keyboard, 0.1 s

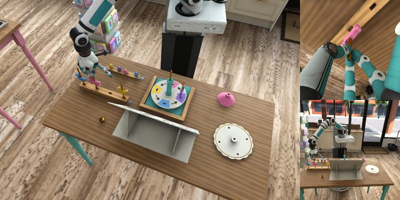R -323 897 775, 0 100 0, -54 0 -84, 3, tips 0 -9 146, 106 -35 135, 5 7 147, -6 8 146, -105 -34 136. Base. Camera 1061, 0 83 55, 100 1 0

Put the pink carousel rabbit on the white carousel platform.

> r1 x3 index -2 1 1 little 1 1 1
